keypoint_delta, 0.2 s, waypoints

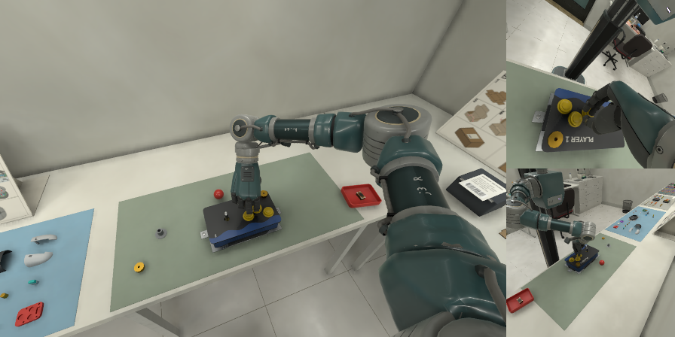R -2 528 362, 0 100 1, -2 1 -100, 4, tips 15 37 124, 24 56 125, 6 56 125, -10 40 66, -21 39 60. Base. Head -20 46. Camera 610, 0 72 69, 100 0 0

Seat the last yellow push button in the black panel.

R488503489501499494501499503t500500500i500500500m500500500r500500499l499500500 B500500500
